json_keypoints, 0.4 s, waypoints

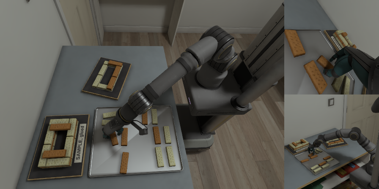R 564 315 22, 1 1 -100, 96 27 1, 19, tips 12 18 105, 13 61 105, 5 37 62. Base. Camera 498 519 631, -8 -55 -83, -100 6 6
{"arm": {"points": [563.5, 314.5, 142.2, 545.9, 310.0, 22.1, 583.1, 320.5, 22.4], "thumb": [12.5, 17.6, 104.5], "index": [12.8, 61.0, 105.4], "middle": [4.7, 36.8, 62.4]}, "base": [0.0, 0.0, 0.000]}

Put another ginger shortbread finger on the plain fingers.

{"arm": {"points": [563.8, 314.1, 137.5, 551.7, 311.1, 17.4, 577.9, 318.5, 17.6], "thumb": [12.5, 24.6, 104.6], "index": [12.4, 53.4, 105.4], "middle": [4.7, 36.7, 62.4]}, "base": [-0.1, 0.1, 0.000]}
